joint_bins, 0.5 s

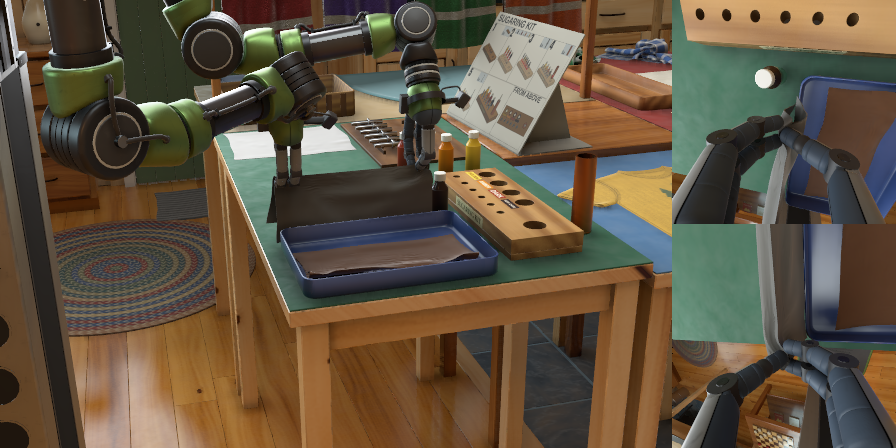R joints -40 -5 102 51 -66 115, 333 137 924, -3 31 -95, 10 -94 -31, 0, tips 0 -5 141, 12 8 145, -12 6 144. L joints -2 17 82 31 -93 102, 575 165 924, -2 16 -99, 11 -98 -16, 0, tips 0 3 141, 12 -9 144, -12 -8 144. Torso joints 748. Base. Camera 259 -1291 1389, 10 93 -36, 99 -12 -3

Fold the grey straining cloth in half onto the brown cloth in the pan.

129 128 128 128 128 127 0 128 128 128 128 128 128 128 128 128 127 128 128 128 128 128 0 128 128 128 128 128 128 128 128 128 128 130 110 128
